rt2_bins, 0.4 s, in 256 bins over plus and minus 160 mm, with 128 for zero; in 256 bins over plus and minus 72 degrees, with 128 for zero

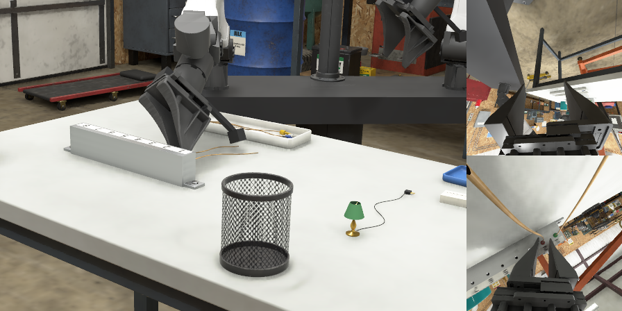R 694 -417 31, 82 -35 -46, 57 59 57, 20. L 269 68 109, 4 -62 -78, 97 21 -13, 75. Camera 1857 -494 389, -95 13 -30, 13 99 3

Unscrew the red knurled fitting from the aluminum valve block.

0 129 127 129 150 106 126 190 128 128 128 128 128 128 0
